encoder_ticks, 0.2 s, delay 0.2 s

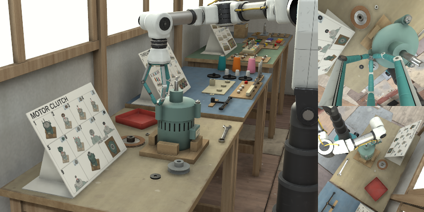R joints 81 40 -85 93 -98 89 45, 527 -124 217, 0 0 -100, -99 -13 0, 13, tips 0 -13 199, 11 7 199, -11 7 199. Torso joints 406. Base. Camera 59 1417 696, 28 -91 -29, -96 -29 1
2965,2501,1080,3101,935,3058,2559,13,0,-13,199,11,7,199,-11,7,199,406,0,0,2048

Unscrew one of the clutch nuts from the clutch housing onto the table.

2985,2501,1053,3100,949,3044,1943,0,0,-2,196,-2,-1,194,2,-1,193,406,0,0,2048
